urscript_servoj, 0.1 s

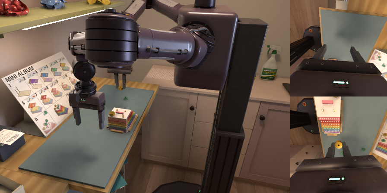R joints 113 24 -116 115 -67 12 -96, 404 -71 165, 0 -1 -100, 100 8 0, 23. L joints 118 61 -124 121 -76 7 56, 402 270 167, 0 0 -100, 100 -2 0, 80. Torso joints 794. Base. Camera 68 868 615, 20 -87 -46, -97 -23 2
servoj([1.9644, 0.4177, -2.0230, 2.0009, -1.1715, 0.2064, -1.6777]) # right
rq_move(201) # right
servoj([2.0663, 1.0643, -2.1675, 2.1137, -1.3195, 0.1172, 0.9773]) # left
rq_move(70) # left
set_torso([0.794])
set_base([0.000, 0.000, 0.0000])

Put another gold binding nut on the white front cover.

servoj([1.9628, 0.2402, -1.9851, 1.9682, -1.1342, 0.2335, -1.9478]) # right
rq_move(228) # right
servoj([2.0668, 1.0661, -2.1677, 2.1145, -1.3193, 0.1169, 0.9765]) # left
set_base([0.000, 0.000, -0.0002])
